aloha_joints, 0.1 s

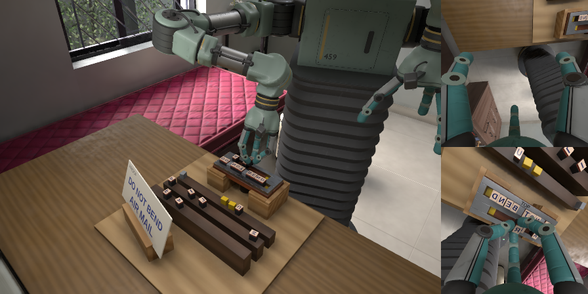R joints 94 43 -110 137 -143 100 -1, 390 -199 134, 21 -10 -97, -40 -92 1, 11, tips 0 -8 147, 14 6 148, -16 7 149. L joints 115 29 -97 102 -104 111 -54, 462 111 344, 0 0 -100, 0 -100 0, 142, tips 0 82 147, 71 -41 147, -71 -41 147. Torso joints 404. Base. Camera 1075 -83 659, -78 -24 -58, -30 95 0
[2.007, 0.502, -1.689, 1.778, -1.808, 1.934, -0.940, 1.00, 0.000, 0.082, 0.147, 0.071, -0.041, 0.147, -0.071, -0.041, 0.147, 1.643, 0.751, -1.922, 2.385, -2.502, 1.742, -0.014, 0.08, 0.000, -0.008, 0.147, 0.014, 0.006, 0.148, -0.016, 0.007, 0.149, 0.404, 0.000, 0.000, 0.000]

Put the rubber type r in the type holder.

[2.008, 0.503, -1.688, 1.779, -1.808, 1.934, -0.939, 1.00, 0.000, 0.082, 0.147, 0.071, -0.041, 0.147, -0.071, -0.041, 0.147, 1.619, 0.737, -1.931, 2.383, -2.534, 1.753, 0.033, 0.00, 0.000, -0.008, 0.146, 0.006, 0.005, 0.146, -0.009, 0.006, 0.146, 0.404, 0.000, 0.000, 0.000]
